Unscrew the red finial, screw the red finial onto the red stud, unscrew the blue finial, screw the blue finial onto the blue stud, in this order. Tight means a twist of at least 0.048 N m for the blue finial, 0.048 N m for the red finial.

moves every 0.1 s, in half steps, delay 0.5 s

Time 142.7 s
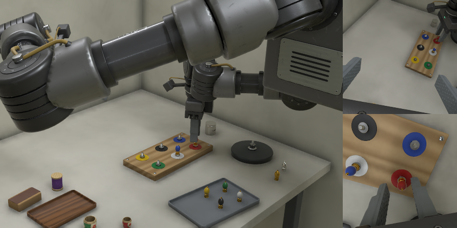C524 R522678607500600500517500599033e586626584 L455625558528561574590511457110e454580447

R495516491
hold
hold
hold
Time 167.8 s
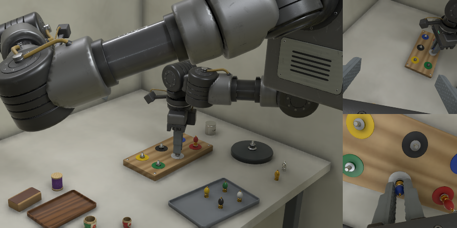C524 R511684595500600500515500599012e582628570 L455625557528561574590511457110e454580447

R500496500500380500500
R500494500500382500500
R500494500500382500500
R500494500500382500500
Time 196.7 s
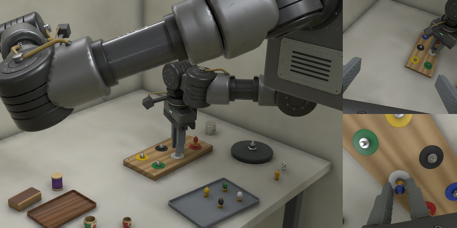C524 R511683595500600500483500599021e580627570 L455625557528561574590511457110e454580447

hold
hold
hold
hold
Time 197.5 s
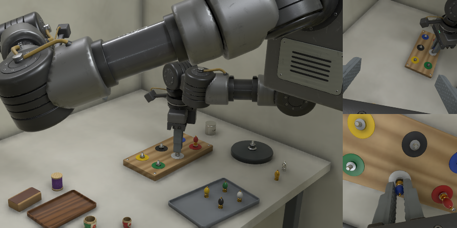C524 R511683595500600500516500599012e580627570 L455625557528561574590511457110e454580447

R500496500500382500500
R500496500500382500500
R500494500500380500500
R500494500500380500500
R500494500500382500500
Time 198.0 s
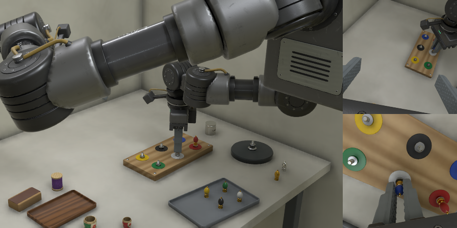C524 R511683595500600500485500599011e582628571 L455625557528561574590511457110e454580447

R500494500500382500500
R500494500500382500500
R500494500500382500500
R500494500501382501500
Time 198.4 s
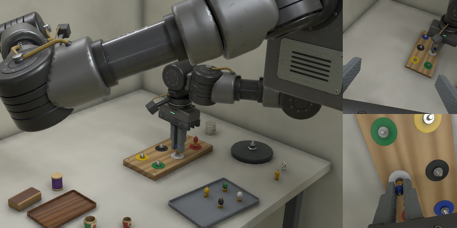C524 R511683595500600500422500563011e584629571 L455625558528561574590511457110e454580447

R500494500501382501500
R500494500500380500500e487490506
R500494500500382500500
R501494499500382500500
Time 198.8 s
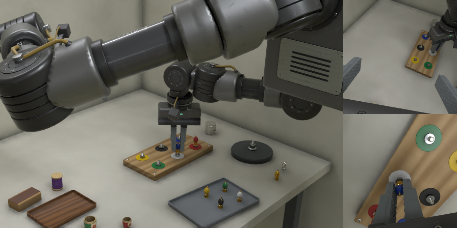C524 R511683595500600500403500474011e585630570 L455625558528561574590511457110e454580447

R500494500500382500500
R500494500501382499500
R500494500503380500500
R500494500501380501500
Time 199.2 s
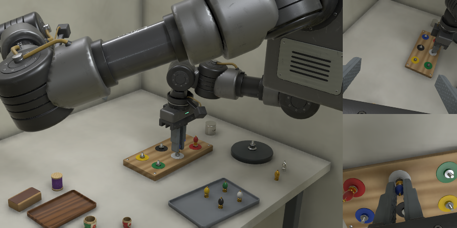C524 R511683595500600500445500416012e584629571 L455624557528561574590511457110e454580447

R500494500500382500500e473478527
R500494500500382500500e476480524
R500494500500382500500e487488512
R500494500500380500500e496496501
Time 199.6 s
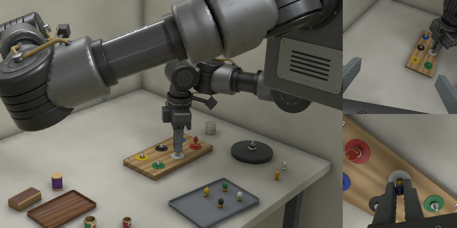C524 R511683595500600500535499406012e580626574 L455625558528561574590511457110e454580447

R500494500501380501500e500500497
R500494500500382500500e499500496
R500494500500382500500e496498498
R500494500500380500500e496498498
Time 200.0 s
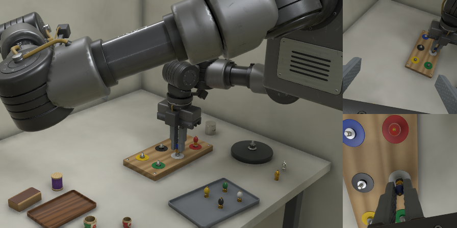C524 R511683595500600499593499463012e577623579 L455625558528561574590511457110e454580447

R500494500501404501500e497500497
R500494500501450501500
hold
hold
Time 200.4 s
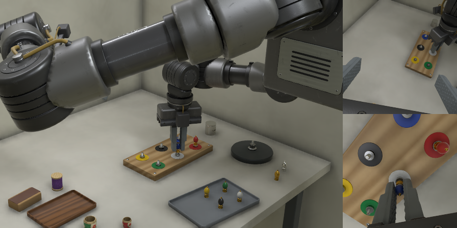C524 R511683595501600500590499544012e577623579 L455625557528561574590511457110e454580447

R500494500500500500510
hold
hold
hold
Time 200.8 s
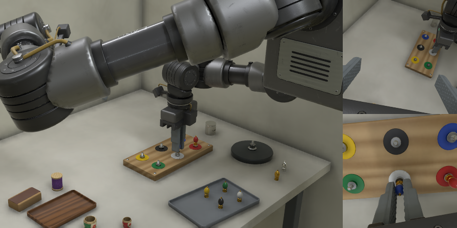C524 R511683595500600500555500584012e577623579 L455625558528561574590511457110e454580447

R503502500500508500500
R503502500500544500500
R501502499500584500500
R500500497500606500500
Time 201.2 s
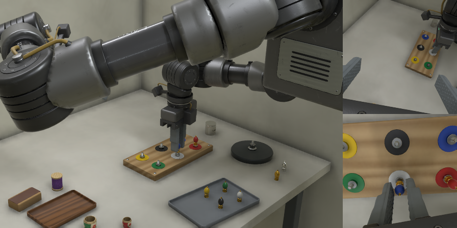C524 R511682595500600500554500584022e576623579 L455624557528561574590511457110e454580447

R500500500500610500500
R500500500500610500500
R501502501500610500500
R501502499500610500500
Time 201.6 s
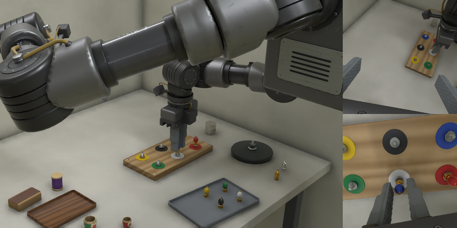C524 R511682595500600500569500572022e578624577 L455625558528561574590511457110e454580447

R500500500500610500500
R500500500500610500500
R501500501501610499500
R500500500501610499500
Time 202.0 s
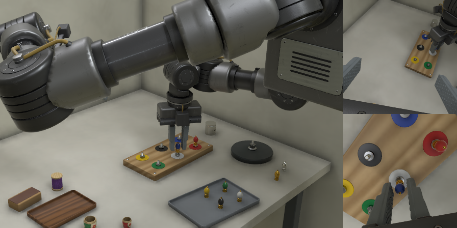C524 R511682595500600500600500503022e581627573 L455625557528561574590511457110e454580447

R500500500501610501500
R500502500501610501500
R501500499500610500500
R500500500500608500500
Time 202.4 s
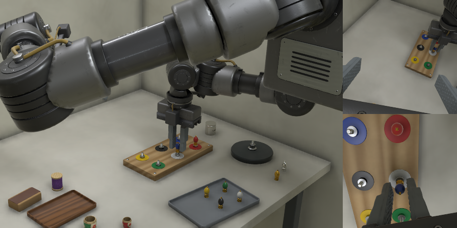C524 R511683595500600499580499440022e583629571 L455624557528561574590511457110e454580447

R500500500500610500500
R500500500500610500500
R500500500500610500500
R500500500500610500500
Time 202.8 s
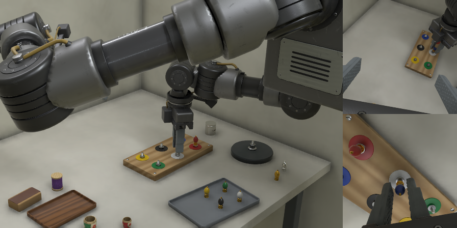C524 R511683595500600500505500400022e585630570 L455625557528561574590511457110e454580447

R500500500500608500500
R500500500500608500500
R500500500500602500500
R500500500500566500500
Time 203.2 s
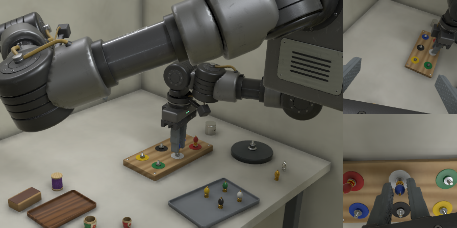C524 R511683595500600500434499425022e585630570 L455625557528561574590511457110e454580447

R501500499500526500500
hold
R500500500500500500479
hold
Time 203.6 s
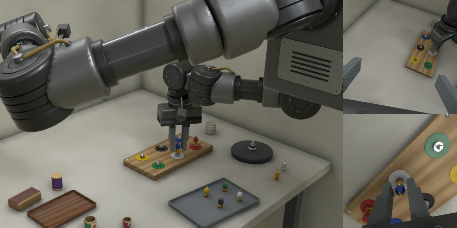C524 R511683595499600500400499492022e583629570 L455625557528561574590511457110e454580447

hold
hold
R500500500500492500500
R500498500500456500500
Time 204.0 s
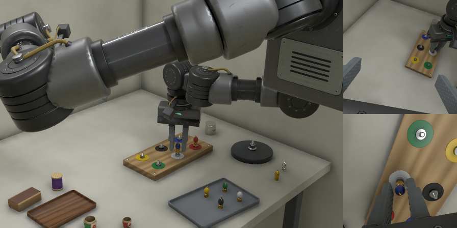C524 R512683595499600500401499513022e582628570 L455625557528561574590511457110e454580447

R500498500500418500500
R500496500500394500500
R500496500500390500500
R500496500500390500500
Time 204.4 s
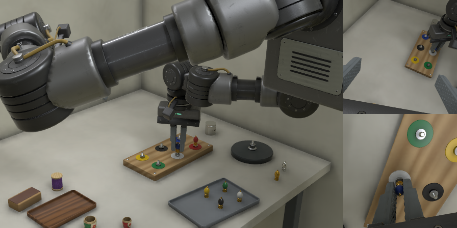C524 R511683595500600500401500513012e582628570 L455625557528561574590511457110e454580447

R500494500501390501500
R500494500501390501500
R500492500501390501500
R500492500501390499500
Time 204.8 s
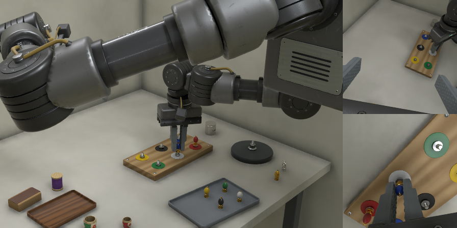C524 R511683595500600500406499466012e584629570 L455625557528561574590511457110e454580447

R500492500501390499500
R500492500500390500500
R500492500500390503500
R500492500501390501500
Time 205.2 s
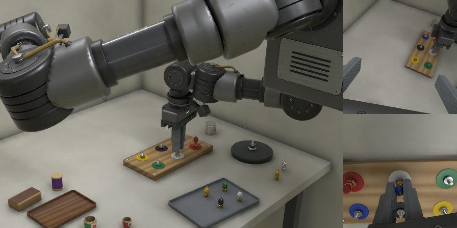C524 R511683595500600499466499406011e585630570 L455625558528561574590511457110e454580447

R500492500501390501500
R500492500500390500500
R500492500500390500500
R500492500500390500500
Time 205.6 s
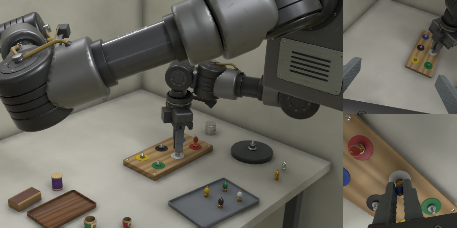C524 R511683595500600499542499409011e584629571 L455625558528561574590511457110e454580447

R500492500501390501500
R500492500501390501500
R501498499500388500500e487488512
R503502500500390497500
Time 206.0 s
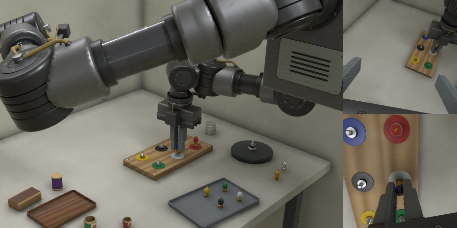C524 R511683595500600499593499464011e582628572 L455625558528561574590511457110e454580447

R501502501499398499500
R501500501500434500500
R503500500500474500500
hold
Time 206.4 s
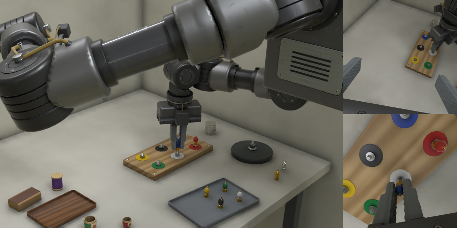C524 R511682595500600500591500540011e579625575 L455624557528561574590511457110e454580447

hold
hold
R498488504500506500500
R499478511500510500500
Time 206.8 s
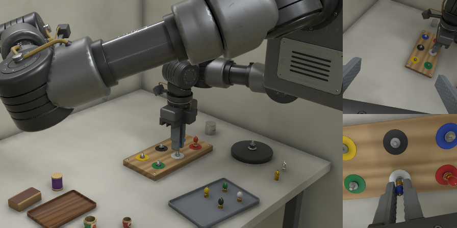C524 R511682595500600500554500584011e577623578 L455625558528561574590511457110e454580447

R501472528500512500500e494498487
R504472547500512500500e494496502
R506480573500514500500e497488532
R506492588500512500500
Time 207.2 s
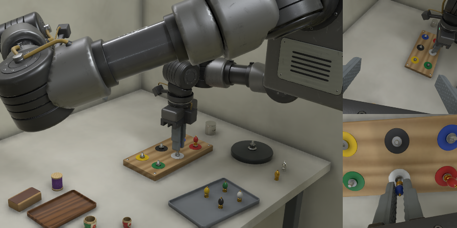C524 R512682595500600500554499584011e576623577 L455625557528561574590511457110e454580447

R505506584500512500500
R503516567500512500500
R503520543500512500500
R501520523500512500500
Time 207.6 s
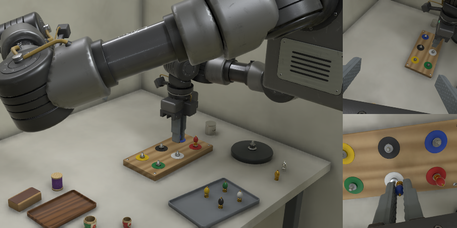C524 R512677600500600500560500580011e575623576 L455624557528561574590511457110e454580447

R501514507501508501500
hold
hold
hold
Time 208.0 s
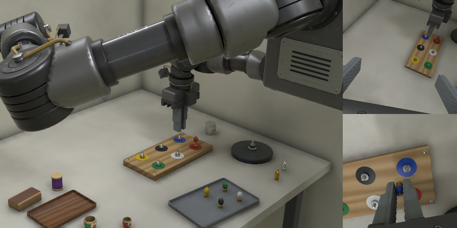C524 R513678618501600500568500574011e576618591 L455625558528561574590511457110e454580447

hold
R500504500
R500508500499500501500
R501508501
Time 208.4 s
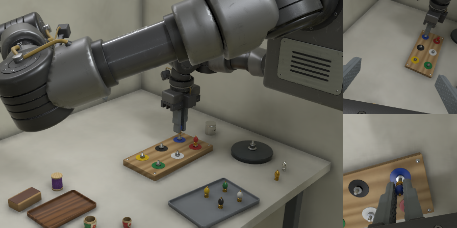C524 R513681619500600500571500571011e577618592 L455625557528561574590511457110e454580447

R501506501
R500506500
R500506500
R500506500
hold
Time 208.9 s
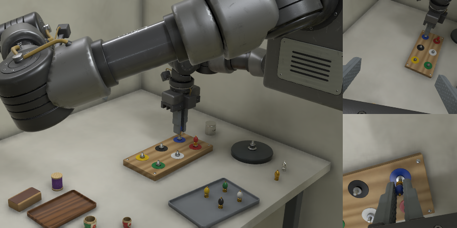C524 R513682619500600500571500571011e578618593 L455625557528561574590511457110e454580447

hold
hold
R500506500500546500500
R500506500500594500500
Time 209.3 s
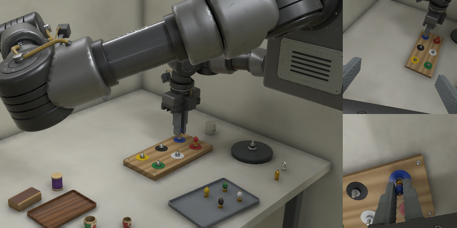C524 R513683619500600499571501571012e578618594 L455624557528561574590511457110e454580447

R500506500500618500500
R500506500500620500500
R500506500500620500500
R500506500499622501500
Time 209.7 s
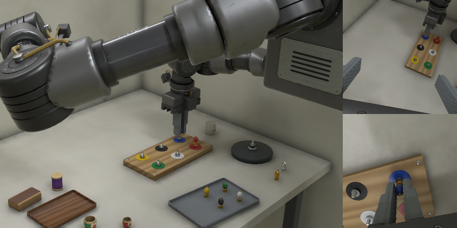C524 R513683619500600500572501569011e578618594 L455624557528561574590511457110e454580447

R500506500499622501500
R500506500499620501500
R500506500500620500500
R500506500500620500500
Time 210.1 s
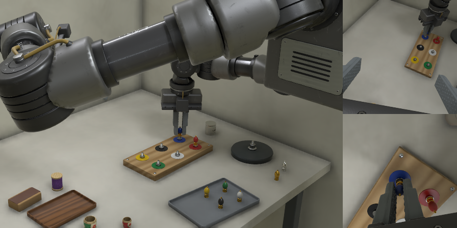C524 R513683619500600500600500497012e580622588 L455624557528561574590511457110e454580447

R500506500500622500500
R500506500499622501500
R500506500499620501500
R499506501499622501500
